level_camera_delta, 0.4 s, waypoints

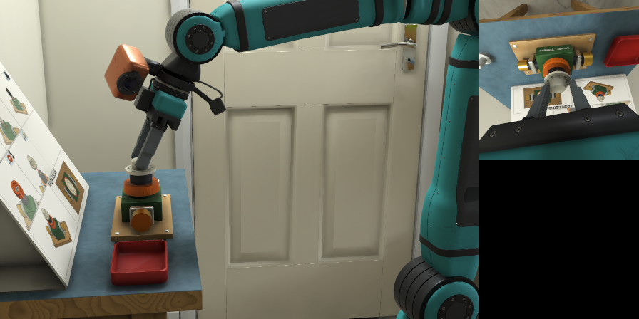R -168 352 1147, -42 90 -12, 27 0 -96, 40. Camera 1344, 0 30 95, 100 0 0

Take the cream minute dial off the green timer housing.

R500492500500500500460
